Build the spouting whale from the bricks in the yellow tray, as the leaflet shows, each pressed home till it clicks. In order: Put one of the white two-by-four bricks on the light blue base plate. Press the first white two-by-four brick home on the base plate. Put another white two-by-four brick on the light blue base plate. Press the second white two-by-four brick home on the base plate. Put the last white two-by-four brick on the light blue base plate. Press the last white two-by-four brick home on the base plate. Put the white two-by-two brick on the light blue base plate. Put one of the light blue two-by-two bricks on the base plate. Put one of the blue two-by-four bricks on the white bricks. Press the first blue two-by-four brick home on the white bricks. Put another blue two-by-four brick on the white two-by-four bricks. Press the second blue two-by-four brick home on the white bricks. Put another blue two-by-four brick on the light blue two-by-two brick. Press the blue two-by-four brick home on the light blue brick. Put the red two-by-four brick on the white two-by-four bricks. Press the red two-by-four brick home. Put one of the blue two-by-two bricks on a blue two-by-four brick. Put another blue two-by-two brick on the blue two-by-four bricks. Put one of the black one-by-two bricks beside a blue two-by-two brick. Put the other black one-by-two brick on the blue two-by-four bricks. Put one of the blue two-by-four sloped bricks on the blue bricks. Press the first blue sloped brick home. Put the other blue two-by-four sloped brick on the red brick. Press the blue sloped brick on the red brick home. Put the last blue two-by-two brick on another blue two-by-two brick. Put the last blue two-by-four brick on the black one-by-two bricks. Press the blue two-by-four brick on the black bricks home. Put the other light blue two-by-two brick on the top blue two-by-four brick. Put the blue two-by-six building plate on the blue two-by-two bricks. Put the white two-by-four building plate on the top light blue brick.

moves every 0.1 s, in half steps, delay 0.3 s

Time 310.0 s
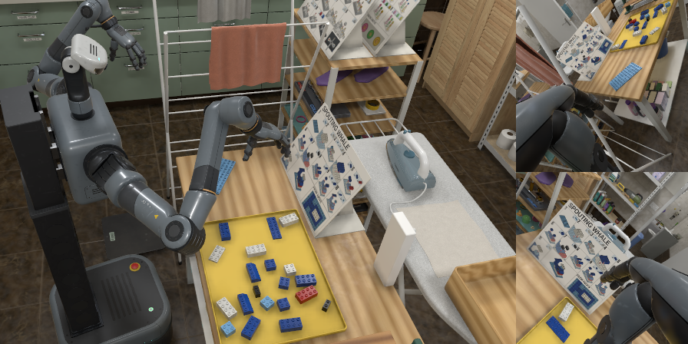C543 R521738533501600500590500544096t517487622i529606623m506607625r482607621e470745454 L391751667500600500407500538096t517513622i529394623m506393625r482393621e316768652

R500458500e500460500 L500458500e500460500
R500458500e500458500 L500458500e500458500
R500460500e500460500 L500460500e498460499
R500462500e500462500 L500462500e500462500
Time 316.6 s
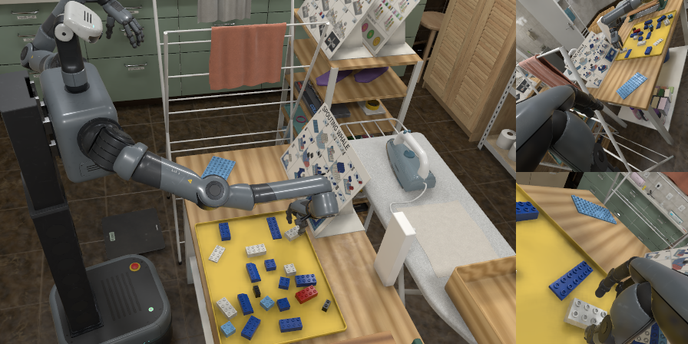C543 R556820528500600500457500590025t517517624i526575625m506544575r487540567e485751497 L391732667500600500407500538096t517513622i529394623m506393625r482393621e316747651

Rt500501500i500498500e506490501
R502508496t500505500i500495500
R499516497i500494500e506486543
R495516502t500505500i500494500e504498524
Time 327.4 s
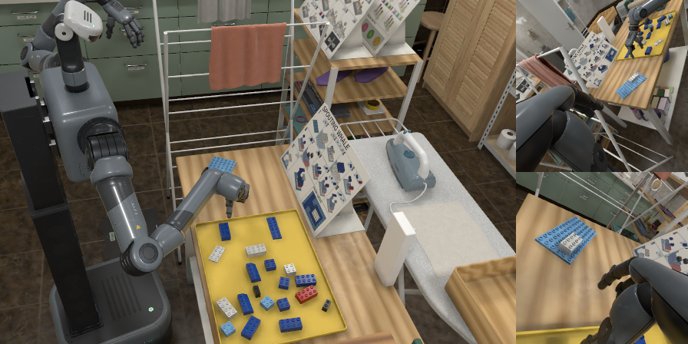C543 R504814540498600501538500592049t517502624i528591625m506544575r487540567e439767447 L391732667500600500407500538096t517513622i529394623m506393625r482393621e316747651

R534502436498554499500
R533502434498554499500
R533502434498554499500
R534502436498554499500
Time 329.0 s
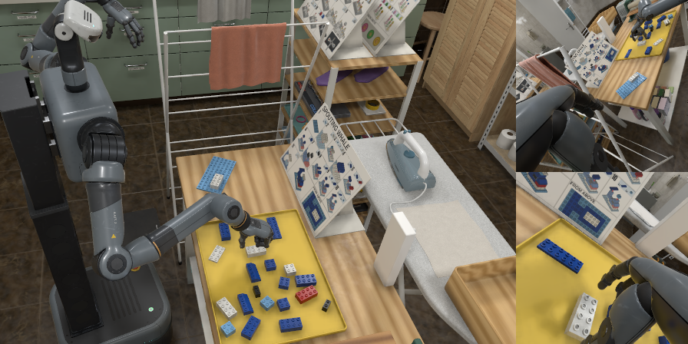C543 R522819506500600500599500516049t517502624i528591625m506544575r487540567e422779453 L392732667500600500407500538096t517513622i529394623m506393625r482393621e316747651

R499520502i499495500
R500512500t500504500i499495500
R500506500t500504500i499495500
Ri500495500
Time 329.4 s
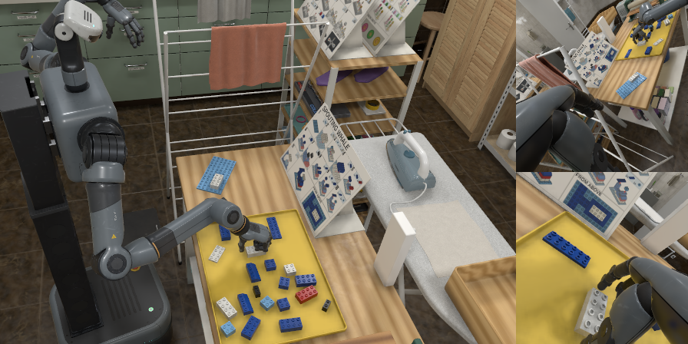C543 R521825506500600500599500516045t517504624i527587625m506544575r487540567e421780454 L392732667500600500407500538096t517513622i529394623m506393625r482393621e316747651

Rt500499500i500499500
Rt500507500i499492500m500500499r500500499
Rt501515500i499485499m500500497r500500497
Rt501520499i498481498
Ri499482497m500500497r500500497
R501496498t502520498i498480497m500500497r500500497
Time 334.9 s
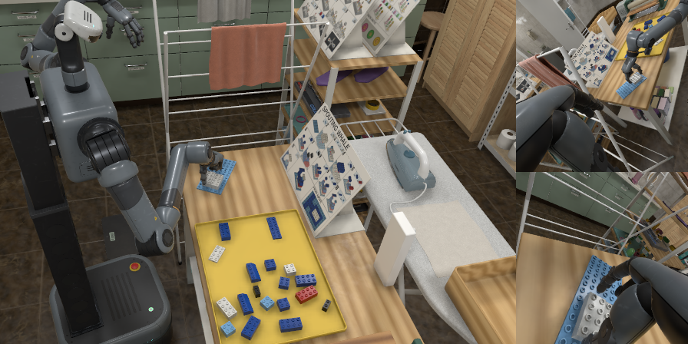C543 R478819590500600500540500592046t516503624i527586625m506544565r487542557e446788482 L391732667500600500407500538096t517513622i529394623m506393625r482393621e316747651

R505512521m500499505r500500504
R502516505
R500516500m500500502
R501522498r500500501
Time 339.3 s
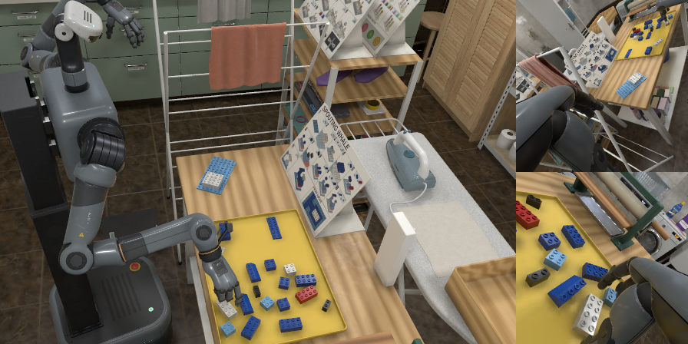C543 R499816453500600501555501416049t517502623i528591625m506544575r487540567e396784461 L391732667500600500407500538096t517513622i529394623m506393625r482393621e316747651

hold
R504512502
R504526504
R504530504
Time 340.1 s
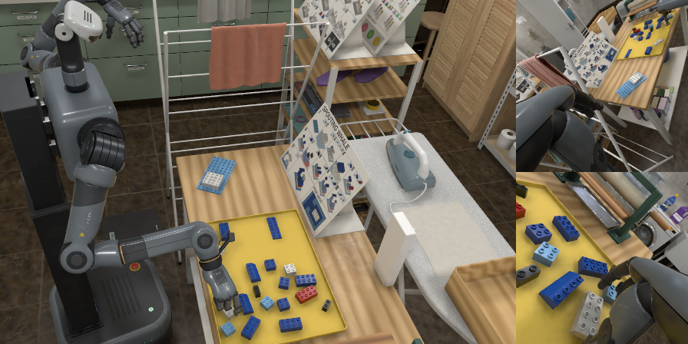C543 R499823452500600500553500415048t517502623i528590625m506544575r487540567e396785463 L392732667500600500407500538096t517513622i529394623m506393625r482393621e316747651

Rt500504500i500496500
Rt500504500i500496500
Rt500499500i500500499
Rt500507500i499493500m500500499r500500499
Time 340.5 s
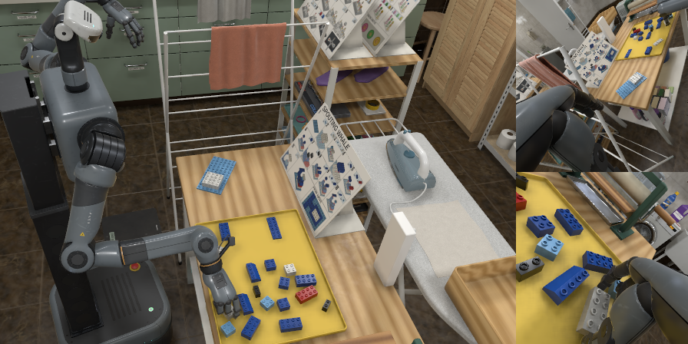C543 R499826452500600500552500415041t517508623i527586625m506544575r487540567e396785464 L391732667500600500407500538096t517513622i529394623m506393625r482393621e316747651

Rt501515499i499486499m500500497r500500497
Rt501520498i498481498
Rm500500497r500500497
R500496500t503521498i499479498m500500497r500500497
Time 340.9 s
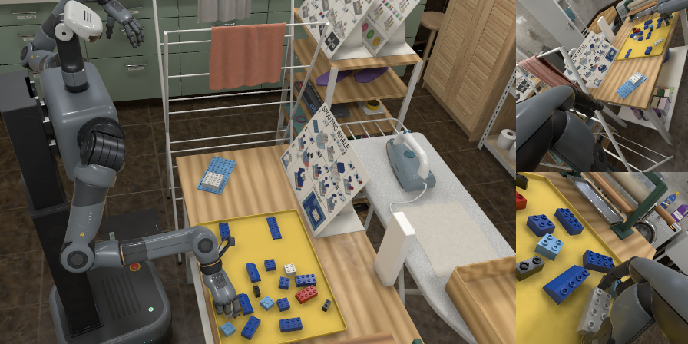C543 R499826452500600500552500415038t516510623i527584625m506544573r487540565e396785464 L391732667500600500407500538096t517513622i529394623m506393625r482393621e316747651

R500478500m500500497r500500497
R499460506500498500500m500500497r500500497e505494489
R498456539500494500500m500500497r500500497e508498493
R498464577500490500500e511506505
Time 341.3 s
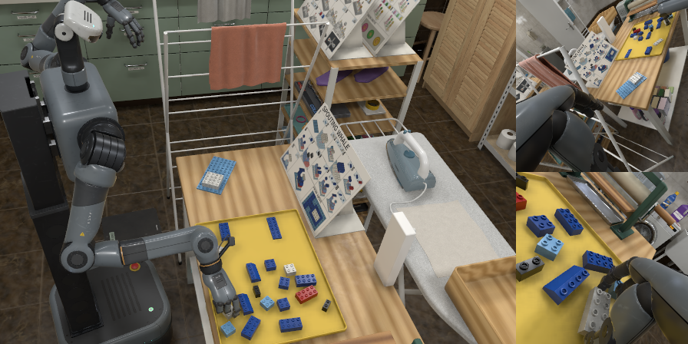C543 R499824452500600500552500415037t515510623i527583625m506544569r487540561e396785463 L392732667500600500407500538096t517513622i529394623m506393625r482393621e316747651

R496478598500488500500t504521498m500500497r500501498e513512515
R494492606500488500500e515514519
R493498608501488503500e519516520
R493498608502486501500i498480497m500501498r500501499e522516522
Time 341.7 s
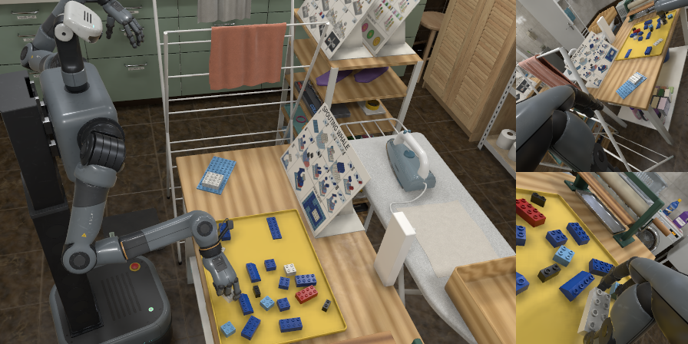C543 R498816469501600500559499419037t515510624i527583625m506544565r487541558e397786464 L391732667500600500407500538096t517513622i529394623m506393625r482393621e316747651

R494500606502486501500e524518523
R492500606502486501500e529518528
R492498607502486501500e531518531
R492498607500486500500e533520537
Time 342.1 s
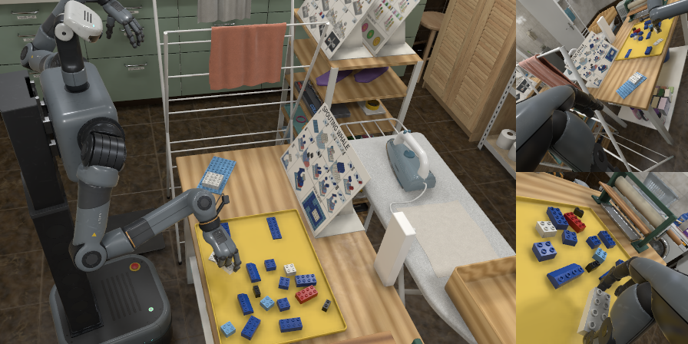C543 R497816490500600500566500424038t516510624i527583625m506545563r487542557e402789469 L391732667500600500407500538096t517513622i529394623m506393625r482393621e316747651

R492500607500488500500e536520540
R490500606502488501500e536518545
R488498606502486501500e534516548
R487498607502486501500e534516553
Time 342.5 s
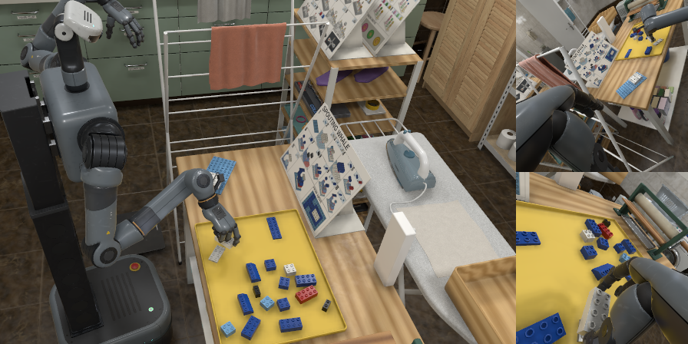C543 R495815517500600499574499432038t516510624i527583625m506545563r487542557e410794477 L391732667500600500407500538096t517513622i529394623m506393625r482393621e316747651

R489498608502486501500e534512557
R488498606502486501500e533510559
R486498605502486501500t505521497r500501499e530506562
R485498607502486501500e528504565
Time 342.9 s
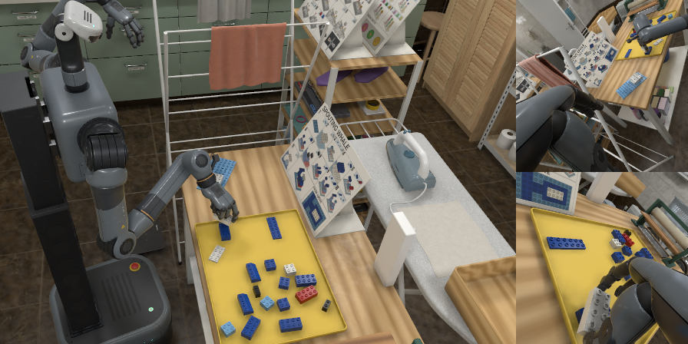C543 R493815541500600500580500440038t516510624i527583625m506545563r487542557e418797488 L391732667500600500407500538096t517513622i529394623m506393625r482393621e316747651

R485500607500486500500e525500566
R483500606500488500500e524496565
R483498606503488499500
R483498606503486499500
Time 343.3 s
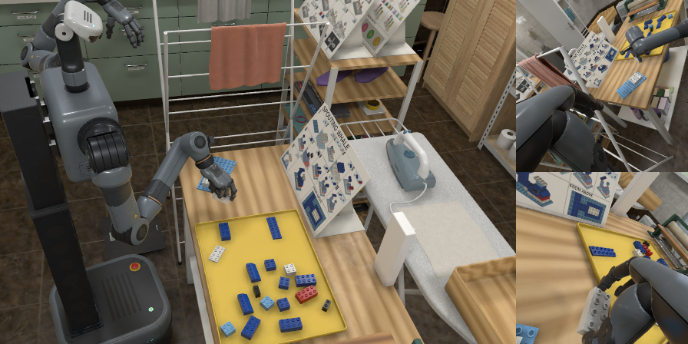C543 R489815565500600499586500449038t517510623i527583625m506545563r486543556e424798503 L391732667500600500407500538096t517513622i529394623m506393625r482393621e316747651

R483500606502486501500e532486562
R484504599502486501500e551480550
R490512575502490501500e547480532
R492518547502494501500e525486521
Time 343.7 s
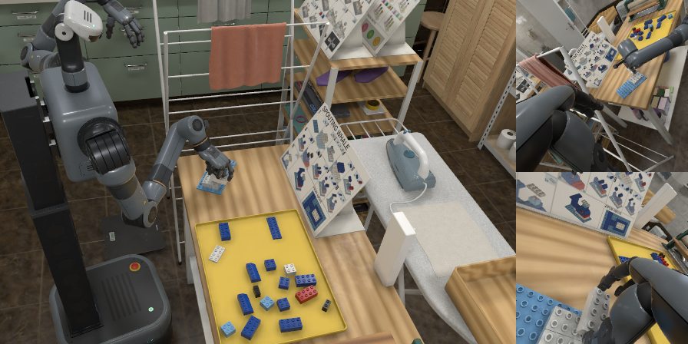C543 R486815586500600500590500457038t517510623i527583625m506545563r486543556e430795518 L391732667500600500407500538096t517513622i529394623m506393625r482393621e316747651

R496512522
hold
Rt502521498
hold
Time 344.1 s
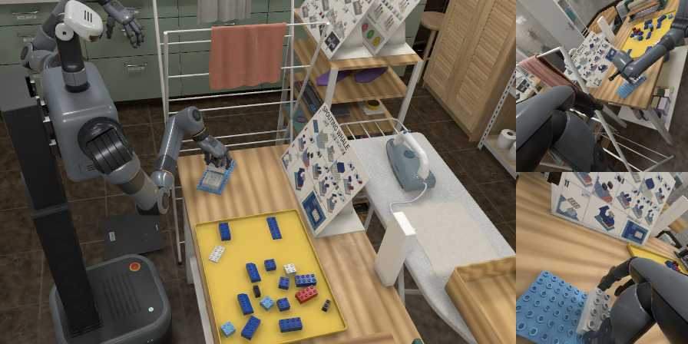C543 R484818598500600500592500461038t517510623i527583625m506545563r486543556e436792523 L392732667500600500407500538096t517513622i529394623m506393625r482393621e316747651

hold
hold
hold
R501500498
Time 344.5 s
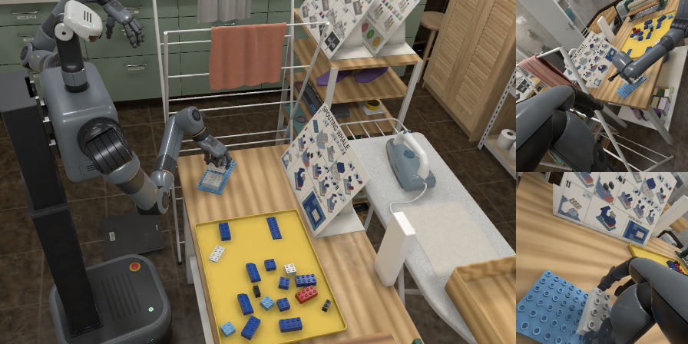C543 R484818597500600500592500461038t516510623i527583625m506545563r486543556e436792523 L391732667500600500407500538096t517513622i529394623m506393625r482393621e316747651

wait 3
R500506504500502500500
R499512506498504499500e511496505
R500518504498504499500e516496499
R500522500e511498492
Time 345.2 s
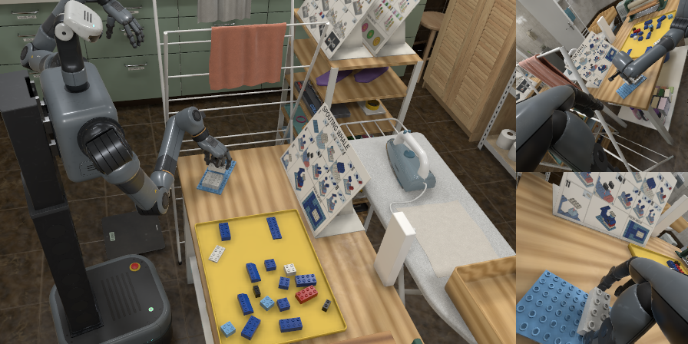C543 R485818598500600500592500461038t516510623i527583625m506545563r486543556e436792523 L391732667500600500407500538096t517513622i529394623m506393625r482393621e316747651

R500520496e504502491
R498516495
R499512497
R500508500
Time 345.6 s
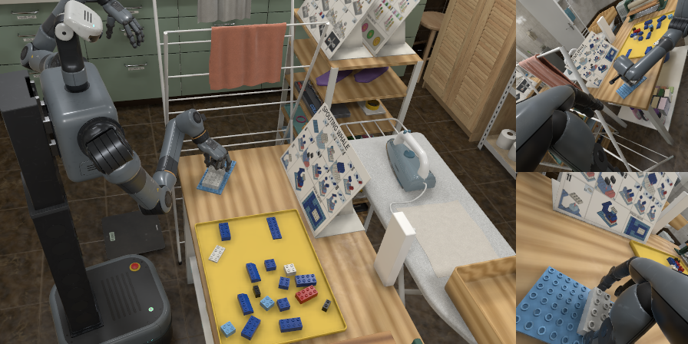C543 R485823598500600499591499459038t516510623i527583625m506545563r486543556e439792523 L392732667500600500407500538096t517513622i529394623m506393625r482393621e316747651

R500508500
R500510500
R498514499
R498516499
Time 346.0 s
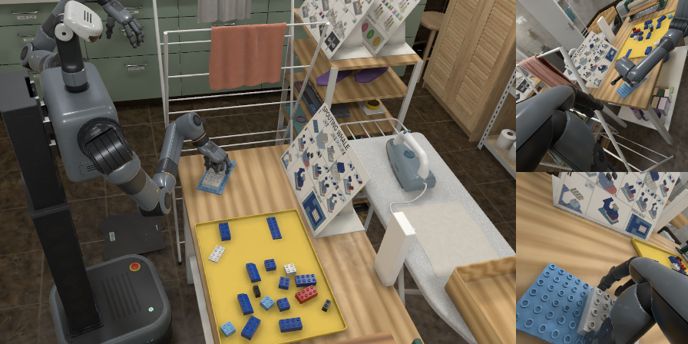C543 R484824598500600500591500459038t516510623i527583625m506545563r486543556e438792522 L391732667500600500407500538096t517513622i529394623m506393625r482393621e316747651

R500516500
R501516498
hold
hold
R501506498t505523498i498478497
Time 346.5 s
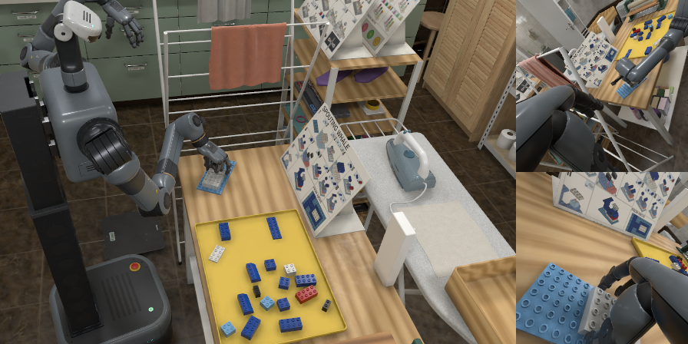C543 R484825598501600500591499459037t516510623i527583625m506545563r486543556e438792522 L391732667500600500407500538096t517513622i529394623m506393625r482393621e316747651

R500500500t505523497
R498498499t505524497
hold
R498502499
R500504500
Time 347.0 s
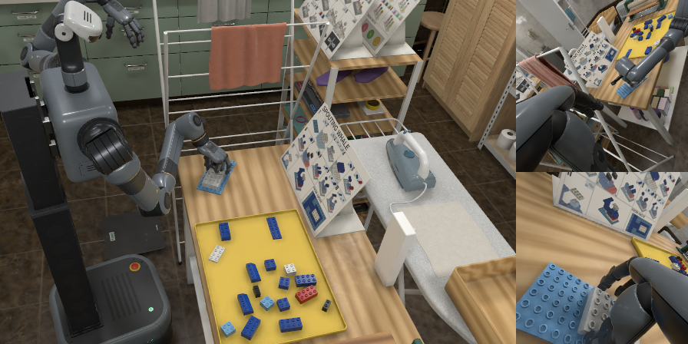C543 R484824598500600500591500459038t517510623i527583625m506545563r486543556e438792522 L392732667500600500407500538096t517513622i529394623m506393625r482393621e316747651

R500508500
R500510500500502500500
R500514500
R500516500
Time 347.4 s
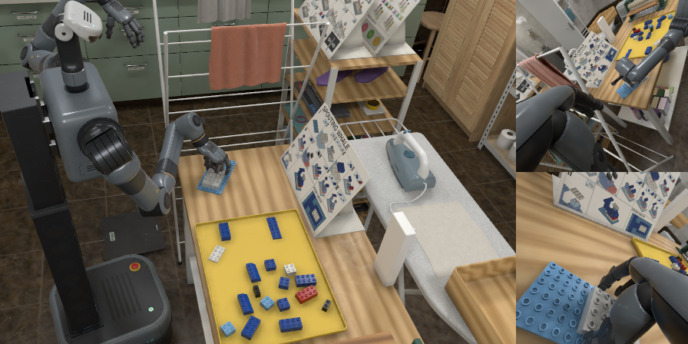C543 R484825598501600500591499459038t517510623i527583625m506545563r486543556e438792522 L391732667500600500407500538096t517513622i529394623m506393625r482393621e316747651

R498516499
hold
R501516498
hold
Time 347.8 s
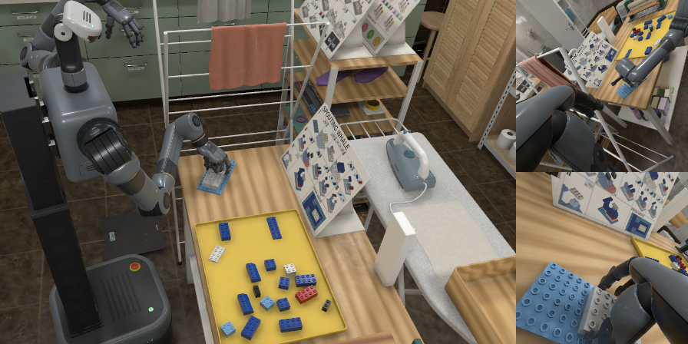C543 R484825598501600500591499458037t517511623i527584625m506545563r486543556e438792522 L391732667500600500407500538096t517513622i529394623m506393625r482393621e316747651

R501514498499500502500t503517498i498482498
R501508498t501506500i499494500
R501502498t500499500i500501500
R500500500t500499500i500501500
R500496500t500499500i500502500
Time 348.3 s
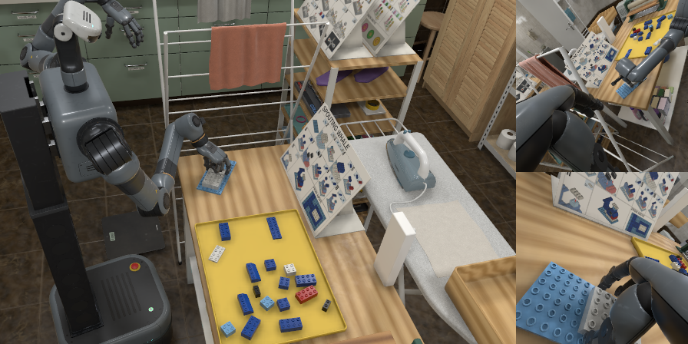C543 R484825598501600501591499459038t516510623i527584625m506545563r486543556e438792522 L391732667500600500407500538096t517513622i529394623m506393625r482393621e316747651

R499486497t500498500i500502500
R501476498t500497500i500503500
R505470498
R513472495t500498500i500501500m500499505r500498504
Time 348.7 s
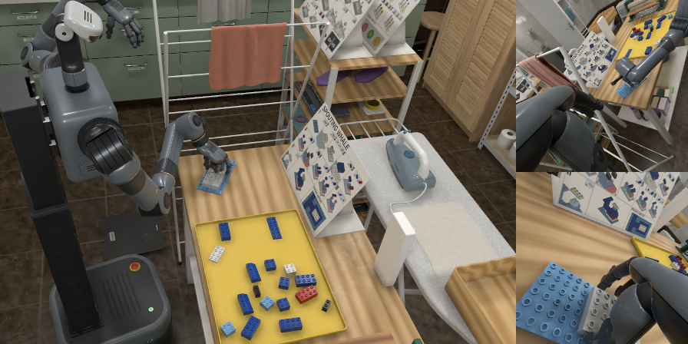C543 R484823598500600500591500459042t516507623i527587625m506545563r486543556e438792522 L391732667500600500407500538096t517513622i529394623m506393625r482393621e316747651

R536482486499500497500m500500506r500499505
R552494481497500496500t501499500m500500506r500499505e529492487
R541504485m500500506r500499506e524494487
R522510491499500497500m500500505
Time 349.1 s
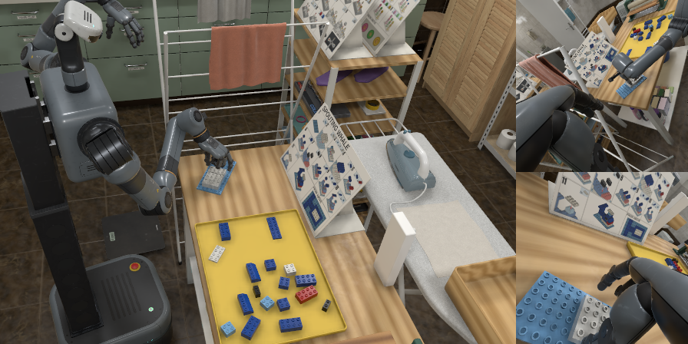C543 R489818596502600500591498459045t516505623i527588625m506544568r487542560e440792522 L391732667500600500407500538096t517513622i529394623m506393625r482393621e316747651

R506516496m500500504r500499504
R500518500
R498522499
R496534498
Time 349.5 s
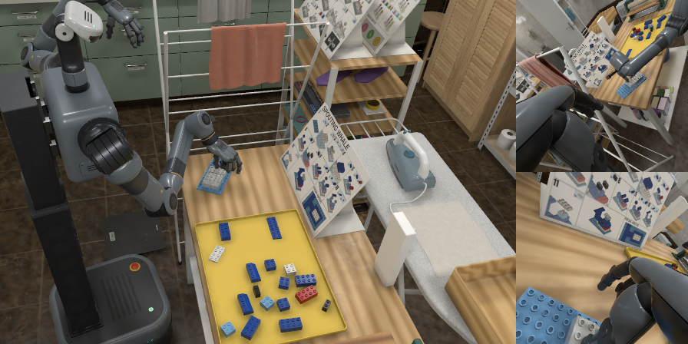C543 R494820594503600499591497459045t517504623i527588625m506544574r487541565e443791520 L392732667500600500407500538096t517513622i529394623m506393625r482393621e316747651

R496538498
R495542497
Rt502498501
hold
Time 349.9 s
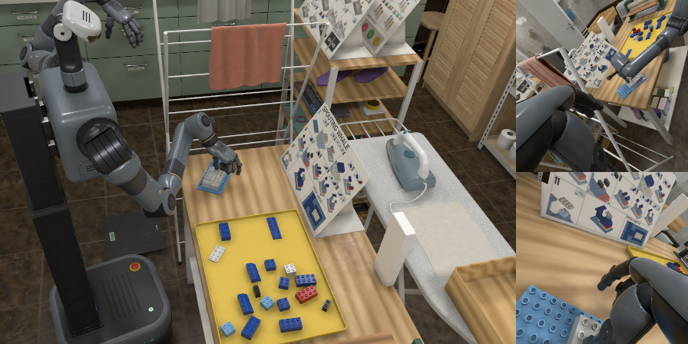C543 R494821594502600501591499459044t515506623i527588625m506544575r487540566e442791520 L391732667500600500407500538096t517513622i529394623m506393625r482393621e316747651

Rt503496502
Rt503495501
R497536496t504494501
R500518496
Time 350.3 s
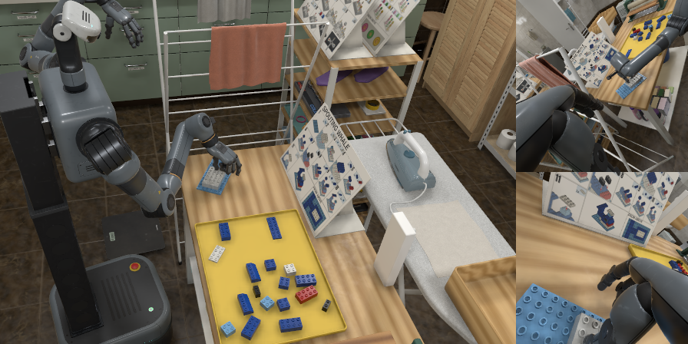C543 R493821594501600502591500459043t515507623i527588625m506544575r487540566e442791520 L391732667500600500407500538096t517513622i529394623m506393625r482393621e316747651

R503496495t503499501i500497500
R505478494t500506500i499491500
R511464483498498495500i499488500
R524468452499494497500t499507499i500494500
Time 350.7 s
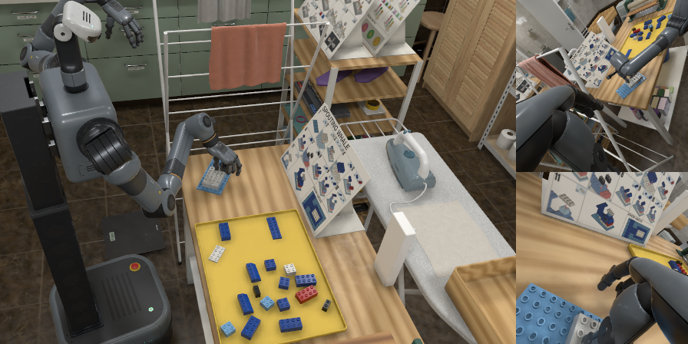C543 R494821594500600500591500459045t518505624i527588625m506544575r487540566e442791520 L391732667500600500407500538096t517513622i529394623m506393625r482393621e316747651

R537482425500490500500t499507500i499495500e518504428
R547492409500488500500t500499500i500496500
R551498407500488500500t500506499i499488498m500499498r500500498
R549500410500486500500t500501500i500499500m500499500r500500501
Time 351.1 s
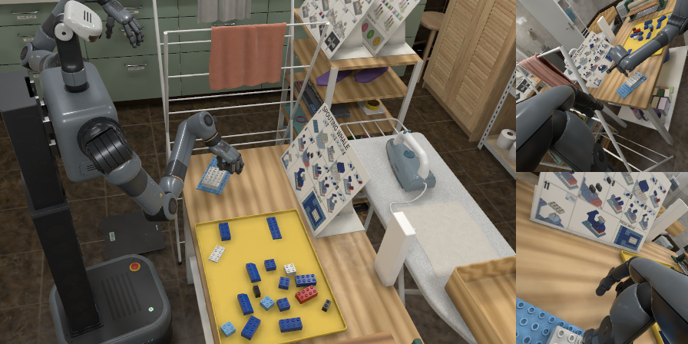C543 R500814582502600499593498464029t517515624i526577625m506544575r487540566e445792512 L391732667500600500407500538096t517513622i529394623m506393625r482393621e315747651

R546498411500486500500t500502500i500499500r500500501
R547498409500488500500t500501500i501505501m500500501e500486420
R549500410499488502500e499482421
R549500410499488502500e494480426
